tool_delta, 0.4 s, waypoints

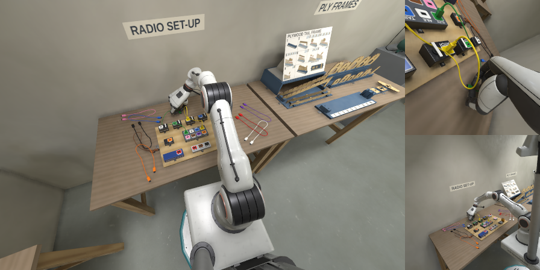R -174 714 724, -17 96 21, -78 0 -62, 0, tips 25 52 153, 26 83 155, 9 62 97, -14 57 87, -30 57 78. Base. Camera 714, 0 81 58, 100 0 0

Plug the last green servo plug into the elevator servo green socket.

R497520501507504526500t500502500i500498500m500500499r499501499l500501498 B500500500
